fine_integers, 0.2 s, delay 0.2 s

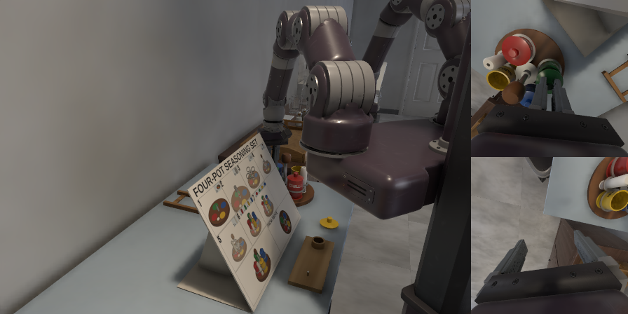R 448 -262 200, 0 1 -100, 43 90 1, 94. L 503 58 128, 0 0 -100, 22 98 0, 15. Base. Camera -434 629 582, 84 -39 -37, -42 -91 1
44790,-26184,20009,-6949,-30592,-145,9372,50291,5802,12801,-3451,-31181,-24,1451,0,0,0

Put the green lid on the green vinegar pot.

44862,-26349,20087,-6955,-30628,-37,9400,50267,5851,12823,-3450,-31179,-23,1080,-2,0,-4
